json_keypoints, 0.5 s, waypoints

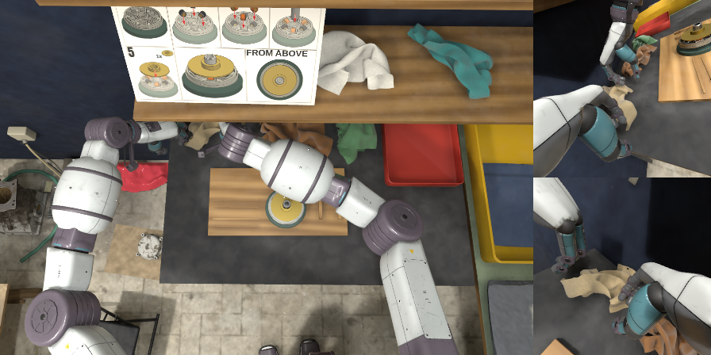R 887 114 69, -1 0 -100, 100 3 -1, 37, tips 21 29 153, 30 87 154, 6 87 154. L 877 303 77, 0 0 -100, -46 89 0, 38, tips 22 -29 153, 30 -87 155, 6 -87 154. Base. Camera 433 66 1209, 25 -4 -97, -14 -99 0
{"right": {"points": [888.0, 114.0, 189.1, 857.9, 113.6, 69.5, 915.2, 115.2, 68.8], "thumb": [21.3, 29.2, 153.2], "index": [29.6, 87.1, 154.4], "middle": [6.1, 86.7, 154.1]}, "left": {"points": [877.8, 303.0, 197.1, 863.9, 328.6, 77.2, 890.6, 277.2, 77.1], "thumb": [21.6, -28.9, 153.3], "index": [29.9, -87.2, 154.8], "middle": [5.9, -87.2, 154.3]}, "base": [0.0, 0.0, 0.000]}

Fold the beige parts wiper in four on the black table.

{"right": {"points": [929.6, 112.5, 158.0, 900.7, 115.1, 38.1, 958.1, 110.6, 38.0], "thumb": [20.7, 29.3, 153.0], "index": [29.5, 87.1, 154.3], "middle": [6.1, 86.1, 154.1]}, "left": {"points": [877.8, 303.0, 197.3, 864.1, 328.3, 77.3, 890.5, 277.5, 77.2], "thumb": [21.6, -29.1, 153.3], "index": [29.9, -86.6, 154.8], "middle": [5.8, -87.7, 154.3]}, "base": [0.0, -0.3, 0.000]}
